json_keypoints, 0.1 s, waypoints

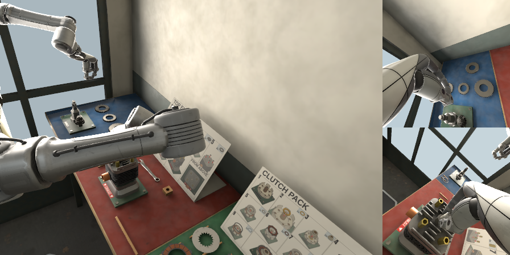R 460 12 1049, 0 -1 -100, -18 98 0, 3, tips 16 37 135, 17 63 135, 7 48 67, -11 47 60. L 503 439 1169, 0 0 -100, -87 -50 0, 0, tips 19 -44 122, 20 -58 124, 7 -47 74, -11 -45 65. Base. Camera 155 -748 1757, 53 62 -58, 80 -59 11
{"right": {"points": [459.7, 12.7, 1169.3, 461.6, 1.0, 1049.4, 457.7, 23.1, 1049.2], "thumb": [16.2, 36.7, 134.6], "index": [17.2, 62.5, 135.2], "middle": [7.2, 48.3, 67.5], "ring": [-10.8, 46.9, 60.2]}, "left": {"points": [503.0, 439.5, 1289.3, 494.7, 434.2, 1169.3, 512.0, 444.2, 1169.3], "thumb": [18.6, -44.4, 122.3], "index": [19.6, -57.5, 123.7], "middle": [6.7, -47.2, 73.7], "ring": [-10.6, -44.5, 65.2]}, "base": [0.0, 0.0, 0.000]}

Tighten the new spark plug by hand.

{"right": {"points": [461.6, 12.7, 1168.9, 470.0, 3.2, 1048.9, 451.8, 20.9, 1048.9], "thumb": [16.2, 33.8, 134.5], "index": [17.1, 65.3, 135.6], "ring": [-10.8, 47.0, 60.2]}, "left": {"points": [503.7, 438.7, 1289.3, 495.3, 433.5, 1169.3, 512.6, 443.5, 1169.3], "thumb": [18.6, -47.4, 121.3], "index": [19.7, -55.3, 123.0], "middle": [6.6, -47.3, 73.7], "ring": [-11.3, -43.7, 66.5]}, "base": [0.0, 0.1, 0.001]}
